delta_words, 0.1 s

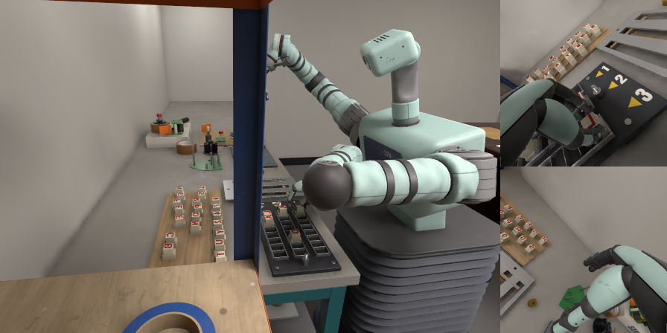R 14 147 1042, 0 100 0, -99 0 -15, 81, tips 13 -10 103, 18 89 104, 3 90 105. L 160 431 759, -7 99 16, 99 5 10, 21, tips 13 -22 104, 18 -55 105, 3 -55 106. Base. Camera 470, 1 37 93, 100 -2 0

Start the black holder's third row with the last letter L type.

R right 0 L up 12 tipaway 0 open 5t500503500i500496500m500495500 B500500500
